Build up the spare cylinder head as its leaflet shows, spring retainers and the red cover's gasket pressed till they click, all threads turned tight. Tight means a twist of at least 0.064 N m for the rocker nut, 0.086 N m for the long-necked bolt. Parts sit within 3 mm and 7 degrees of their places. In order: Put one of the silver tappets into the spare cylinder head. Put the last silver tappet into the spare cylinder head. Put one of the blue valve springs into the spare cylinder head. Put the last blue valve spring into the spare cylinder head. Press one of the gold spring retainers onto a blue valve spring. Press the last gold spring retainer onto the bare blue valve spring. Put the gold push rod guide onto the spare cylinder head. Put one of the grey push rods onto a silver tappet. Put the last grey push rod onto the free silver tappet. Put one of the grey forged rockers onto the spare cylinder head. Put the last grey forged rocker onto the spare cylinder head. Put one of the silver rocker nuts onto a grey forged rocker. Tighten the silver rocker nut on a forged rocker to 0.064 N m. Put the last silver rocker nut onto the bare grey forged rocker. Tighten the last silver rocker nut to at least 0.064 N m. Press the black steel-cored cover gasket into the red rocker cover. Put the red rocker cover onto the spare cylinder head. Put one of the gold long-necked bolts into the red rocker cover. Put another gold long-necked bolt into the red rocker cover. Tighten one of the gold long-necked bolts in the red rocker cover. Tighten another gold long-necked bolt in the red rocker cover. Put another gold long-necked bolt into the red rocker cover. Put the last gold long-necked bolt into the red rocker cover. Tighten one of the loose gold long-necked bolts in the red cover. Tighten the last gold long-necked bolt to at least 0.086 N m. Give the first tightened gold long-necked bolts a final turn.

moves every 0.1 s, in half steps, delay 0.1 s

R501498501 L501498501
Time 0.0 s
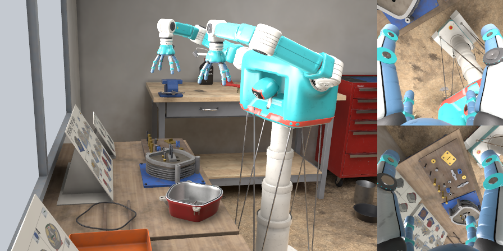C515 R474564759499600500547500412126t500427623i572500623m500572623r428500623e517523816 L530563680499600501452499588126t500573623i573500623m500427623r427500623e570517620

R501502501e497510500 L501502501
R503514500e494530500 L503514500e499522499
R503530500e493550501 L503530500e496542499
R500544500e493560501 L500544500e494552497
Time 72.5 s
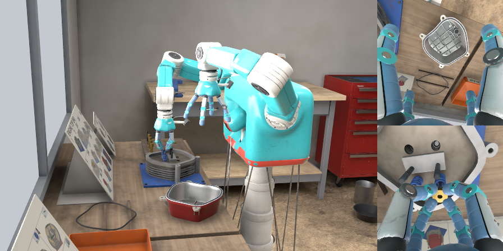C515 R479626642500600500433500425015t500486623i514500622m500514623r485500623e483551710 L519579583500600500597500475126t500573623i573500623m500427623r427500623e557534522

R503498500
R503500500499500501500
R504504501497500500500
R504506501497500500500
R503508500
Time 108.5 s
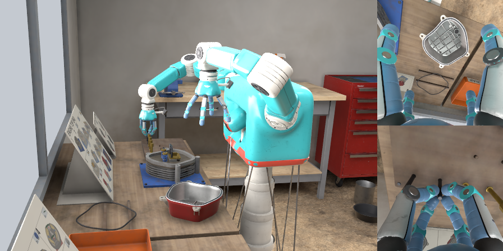C515 R453641736500600500459500409006t500490623i511500623m500510623r490500623e505559778 L519579583500600500597500475126t500573623i573500623m500427623r427500623e557534522

Rt500503500i494500500r506500500
Rt500502499i496500498m500495498r504500498
Rt500507495i490500493m500489493r510500493
Rt500511493i484500489m500483489r516500489
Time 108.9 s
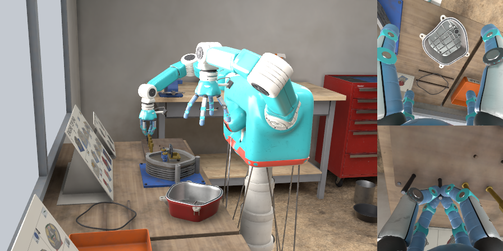C515 R453640736500600500459500409004t500492624i509500624m500509624r492500624e505559778 L519579583500600500597500475126t500573623i573500623m500427623r427500623e557534522

Rt500512493i483500489m500483489r517500489
R501486499i484500490r516500490
R501466499
R501446499
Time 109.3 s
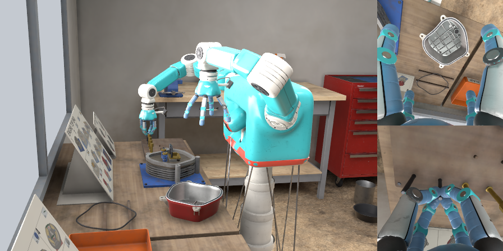C515 R453639736500600500459500409001t500493623i508500623m500508623r493500623e506558778 L519579583500600500597500475126t500573623i573500623m500427623r427500623e557534522

R503432497e514468503
R509424483500502500500
R518420461
R528430440
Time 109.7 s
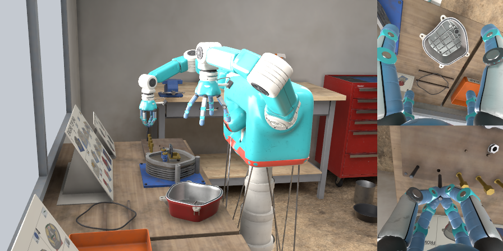C515 R455624733500600500458500409001t500493623i508500623m500508623r493500623e508552778 L519579583500600500597500475126t500573623i573500623m500427623r427500623e557534522

R537448423
R541464413
R541470410500502500500
R542474409e470480457
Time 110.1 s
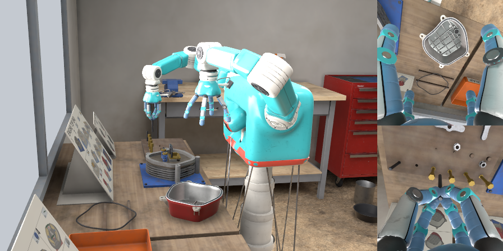C515 R462614716500600500458500409001t500493623i508500623m500508623r493500623e504548772 L519579583500600500597500475126t500573623i573500623m500427623r427500623e557534522

R542478409e465480447
R541484407500502500500e464482443
R543490406e464484437
R544492407
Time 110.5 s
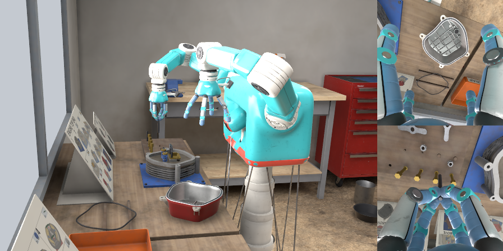C515 R471610695500600500457500410001t500493623i508500623m500508623r493500623e496544759 L519579583500600500597500475126t500573623i573500623m500427623r427500623e557534522

R544494407
R543496406
R543498406500502500500
R541498407e480488411
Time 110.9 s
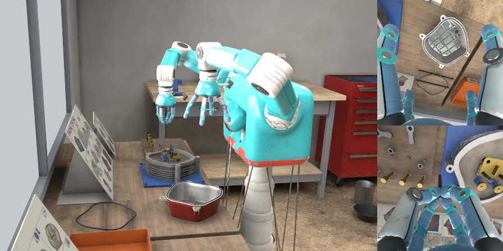C515 R480610674500600500457500410001t500493623i508500623m500508623r493500623e489542742 L519579583500600500597500475126t500573623i573500623m500427623r427500623e557534522

R542498409e486488408
R542498409e492492408
R542498409499502501500
R537504426
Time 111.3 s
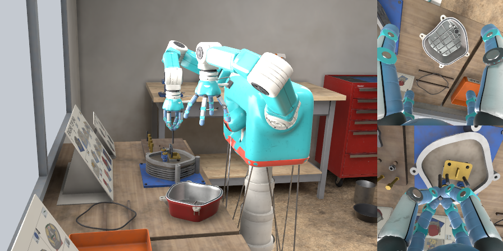C515 R489610654500600500456500410001t500493623i508500623m500508623r493500623e487540721 L519579583500600500597500475126t500573623i573500623m500427623r427500623e557534522

R523514452
R512514478
R504508493
hold
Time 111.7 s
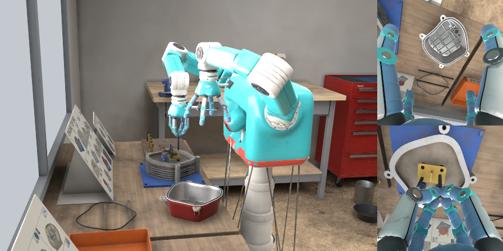C515 R493613644500600500455500411001t500493623i508500623m500508623r493500623e486542713 L519579583500600500597500475126t500573623i573500623m500427623r427500623e557534522

hold
R501496501
hold
hold
R501502501
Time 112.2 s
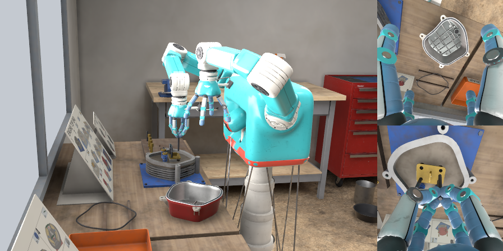C515 R493613644500600500455500411001t500493623i508500623m500508623r493500623e486542714 L519579583500600500597500475126t500573623i573500623m500427623r427500623e557534522

R501506501
R501508499
R501508499497500500500
R503510500
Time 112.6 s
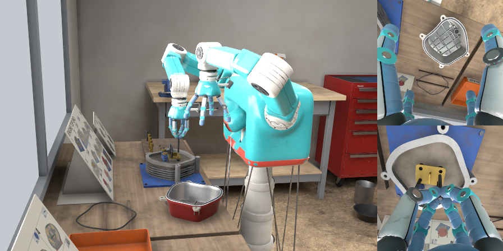C515 R493615644500600499455499411001t500493623i508500623m500508623r493500623e486543714 L519579583500600500597500475126t500573623i573500623m500427623r427500623e557534522

R501508501
R503508500i485499491r516499490
R503508500
R501508501499500501500
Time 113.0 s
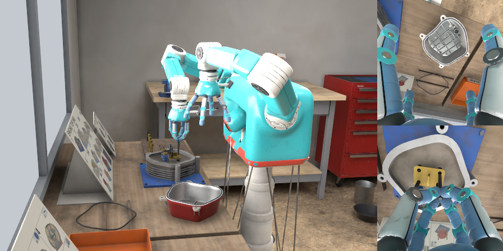C515 R494617644500600499455499411001t500493623i508500623m500508623r493500623e485544713 L519579583500600500597500475126t500573623i573500623m500427623r427500623e557534522

R501508501
R501508501
R501510499
R501508499
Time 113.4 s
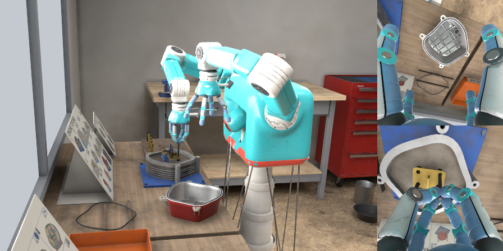C515 R493620644499600498455498411001t500493623i508500623m500508623r493500623e485546713 L519579583500600500597500475126t500573623i573500623m500427623r427500623e557534522

R501508499
R503508500
R501508501
R501508501
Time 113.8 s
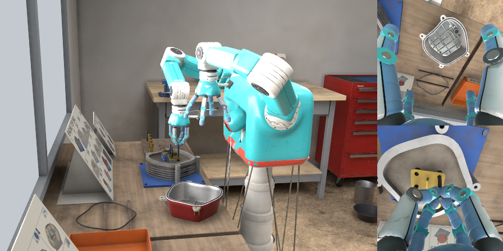C515 R493622644499600498455498411001t500493623i508500623m500508623r493500623e484547713 L519579583500600500597500475126t500573623i573500623m500427623r427500623e557534522

R503508500
R501508499
R500508500
R501508501e500500497
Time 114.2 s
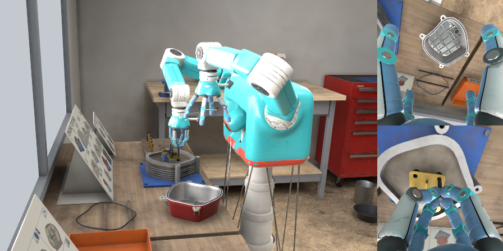C515 R493625644499600498455498411001t500493623i508500623m500508623r493500623e484548712 L519579583500600500597500475126t500573623i573500623m500427623r427500623e557534522

R501508501
R501508499
R501510499
R501508501
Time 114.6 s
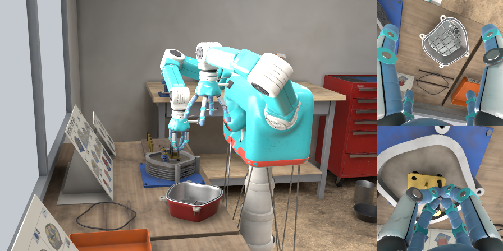C515 R493627644499600498455498411001t500493623i508500623m500508623r493500623e484549712 L519579583500600500597500475126t500573623i573500623m500427623r427500623e557534522

R501508501
R503508500
R501508499
R500508500
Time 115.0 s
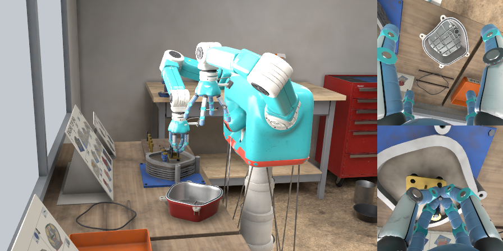C515 R493630644499600498455498411001t500493623i508500623m500508623r493500623e483550711 L519579583500600500597500475126t500573623i573500623m500427623r427500623e557534522

R500508500t500511493i485499491r515499490
R503508500
R503508500
Ri485499491m500483489r515499491
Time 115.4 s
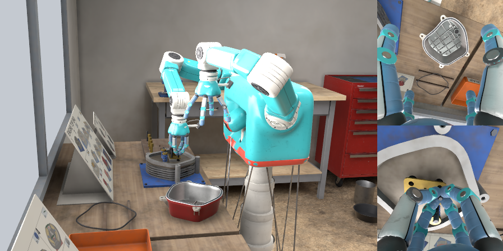C515 R493632644499600498455498411001t500493623i508500623m500508623r493500623e483552711 L519579583500600500597500475126t500573623i573500623m500427623r427500623e557534522

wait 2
Rt500506497i492499496m500491495r508499496
Rt500501500i499500500m500499500r501500500
Rt500499500i501500500m500501500r499500500
Rt500497500i503500500m500503500r498500500
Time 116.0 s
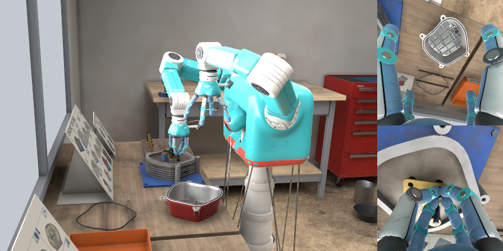C515 R493632644499600498455498411004t500491623i509500624m500509624r491500624e483552711 L519579583500600500597500475126t500573623i573500623m500427623r427500623e557534522

Rt500496499i504500499m500503499r497500499
Rt500494499i506500499m500506499r494500499
Rt500496500i505500500m500505500r495500500
hold
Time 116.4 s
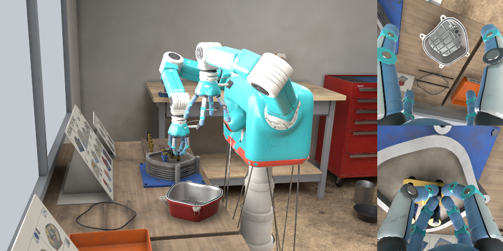C515 R493632644499600498455498411014t500486622i514500623m500514623r487500622e483552711 L519579583500600500597500475126t500573623i573500623m500427623r427500623e557534522

Rt500499501
hold
R501486499r499500500
R500466500
R496452513500502500500
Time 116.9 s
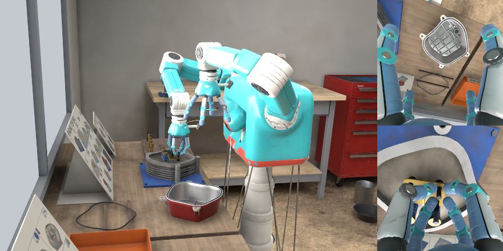C515 R493630644499600498455498411017t500485623i515500623m500515623r485500623e483550711 L519579583500600500597500475126t500573623i573500623m500427623r427500623e557534522

R487448535500504500500
R476456559500506500500e506470567
R469478580501506499500e506482581
R465494590501504499500e507496591
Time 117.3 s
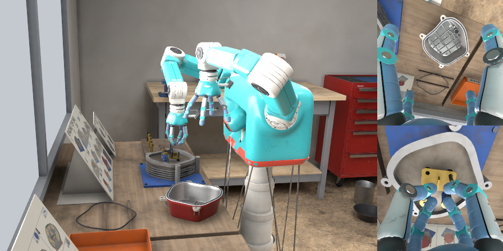C515 R489621653499600498452498412017t500485623i515500623m500515623r485500623e485545725 L519579583500600500597500475126t500573623i573500623m500427623r427500623e557534522

R465500593501504499500e511500592
R463500594500506500500
R463500591500506500500
R463504591501504499500
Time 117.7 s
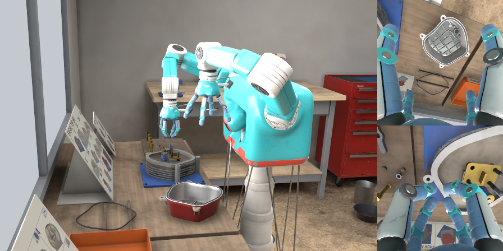C515 R481621674500600498449498414017t500485623i515500623m500515623r485500623e488546745 L519579583500600500597500475126t500573623i573500623m500427623r427500623e557534522

R462506593503504500500
R463508591501506501500
R465508590500506500500e536506566
R463510591500506500500
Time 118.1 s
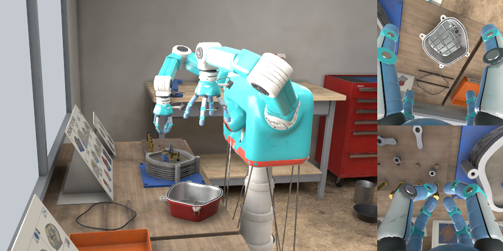C515 R473623694500600499445499416017t500485623i515500623m500515623r485500623e496548762 L519579583500600500597500475126t500573623i573500623m500427623r427500623e557534522

R463510591500504500500
R463512591501504499500
R463512591503506500500
R463512591501506501500
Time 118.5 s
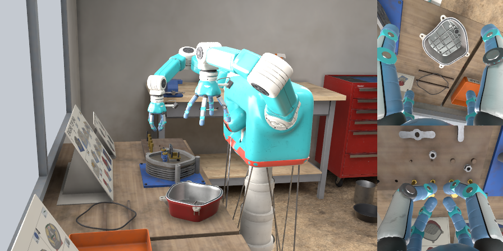C515 R464626715501600499442499418017t500485623i515500623m500515623r485500623e503551773 L519579583500600500597500475126t500573623i573500623m500427623r427500623e557534522

R463512591500506500500e529508533
R463512591e524504524
R462512590501504501500
R466512580501506501500
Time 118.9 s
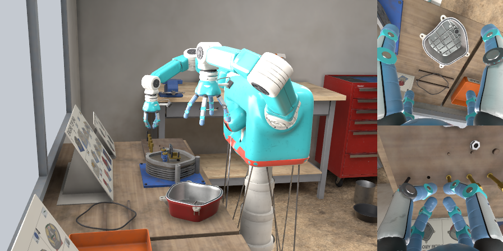C515 R456629735500600499439500420017t500485623i515500623m500515623r485500623e509553779 L519579583500600500597500475126t500573623i573500623m500427623r427500623e557534522

R473514567
R482510545500502500500
R494502520
hold
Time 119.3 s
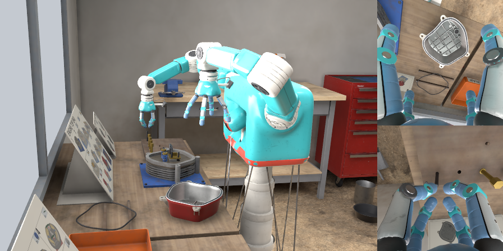C515 R451632748500600499437500422017t500485623i515500623m500515623r485500623e510555781 L519579583500600500597500475126t500573623i573500623m500427623r427500623e557534522

hold
hold
R500518500
R501538501501502501500
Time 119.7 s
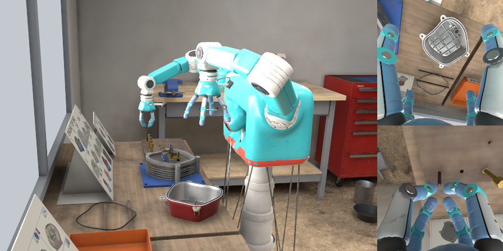C515 R451634748500600500437500422017t500485623i515500623m500515623r485500623e510555781 L519579583500600500597500475126t500573623i573500623m500427623r427500623e557534522

R501540501
R500528500500500500500
R500514500
hold
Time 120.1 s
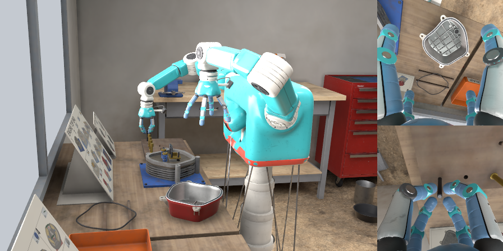C515 R451641748500600500437500423017t500485623i515500623m500515623r485500623e508558780 L519579583500600500597500475126t500573623i573500623m500427623r427500623e557534522

R503498500
hold
Rt500505500i496500500m500496500r504500500
Rt500506500m500495500
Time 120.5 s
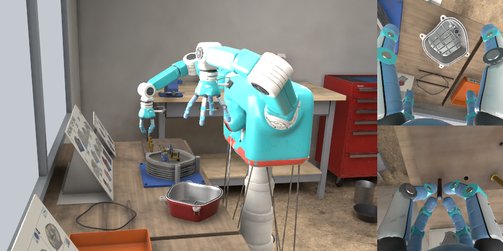C515 R451641748500600500437500423015t500486624i515500623m500515623r485500623e508558780 L519579583500600500597500475126t500573623i573500623m500427623r427500623e557534522

Rt500506500i495500500m500495500r505500500
Rt500506500i495500500m500494500r505500500
Rt500506500i495500500m500494500r505500500
Rt500503500i495500500m500498500r505500500
